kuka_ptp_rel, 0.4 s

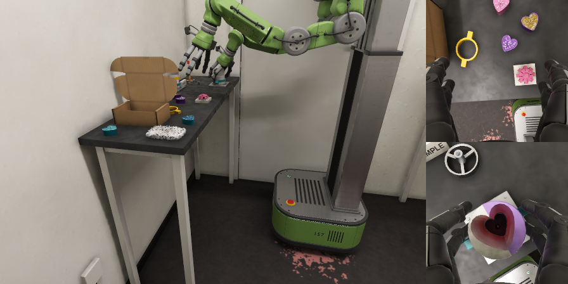R joints -18 -18 68 55 125 98 -73, 588 -139 848, 48 -27 -83, -51 -86 -1, 67, tips 18 -41 147, 18 41 146, -18 43 146, -18 -43 147. L joints 6 -11 76 57 139 119 -145, 598 252 951, 42 5 -91, -14 -98 -11, 126, tips 18 74 147, 18 -74 147, -18 -74 147, -18 74 147. Torso joints 667. Base. Camera 274 1233 1115, 22 -87 -43, -97 -24 -3

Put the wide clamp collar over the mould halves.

R: PTP_REL {A1 -0.19, A2 -0.43, A3 0.30, A4 0.30, A5 -0.20, A6 0.30, A7 -0.04}
R: GRIP(67.1)
R: SET_middle({middle_x 0.0, middle_y -1.0, middle_z 0.5})
R: SET_ring({ring_x 0.0, ring_y 2.3, ring_z -0.2})
